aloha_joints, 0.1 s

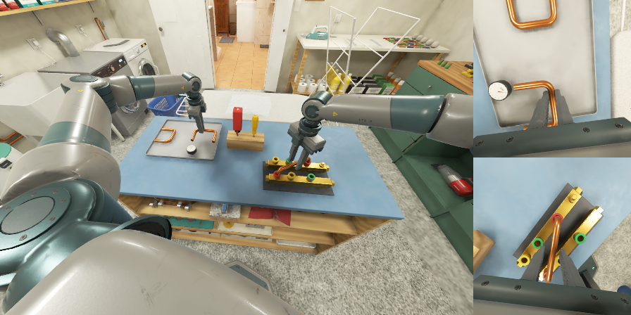R joints 98 10 -108 90 -82 75 114, 600 22 107, -1 -3 -100, -60 -80 3, 36. L joints 85 62 -98 81 -92 76 133, 634 534 59, 3 2 -100, 92 39 4, 16. Torso joints 778. Base. Head 28 49. Camera 127 41 620, 57 31 -76, 48 -88 0
[1.492, 1.087, -1.705, 1.416, -1.607, 1.333, 2.313, 0.12, 1.704, 0.174, -1.888, 1.565, -1.428, 1.308, 1.995, 0.28, 0.778, 0.000, 0.000, 0.000, 0.496, 0.860]

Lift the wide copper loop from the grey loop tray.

[1.536, 1.179, -1.687, 1.734, -1.706, 1.314, 2.291, 0.00, 1.747, 0.205, -1.846, 1.620, -1.423, 1.302, 1.959, 0.28, 0.778, 0.000, 0.000, -0.001, 0.495, 0.860]
